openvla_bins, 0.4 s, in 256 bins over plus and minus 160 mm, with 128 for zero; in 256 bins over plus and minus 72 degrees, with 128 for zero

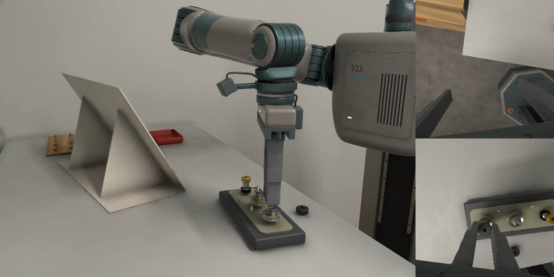R 115 99 686, 1 97 26, 2 -26 97, 24. L 405 32 492, 1 97 26, -62 -20 76, 128. Base. Camera 361, -1 -97 -26

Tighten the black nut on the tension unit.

128 128 128 129 171 140 0 128 128 128 128 128 128 255 128 128 128
